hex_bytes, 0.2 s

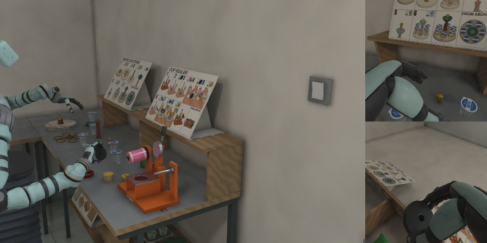R -368 568 1493, 42 36 83, 3 -92 39, 51, tips 11 7 105, 18 70 105, 4 70 105. L -592 477 1955, 68 69 -23, -33 2 -94, 76, tips 13 5 104, 18 -83 106, 3 -84 105. Base. Camera 731, 0 27 96, 100 0 0

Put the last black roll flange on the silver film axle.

7807C07F08056AC6CE8D881180B7FF8008008008008008007E17E67EF8107EA7B60CF800800800800800800800800800800800800
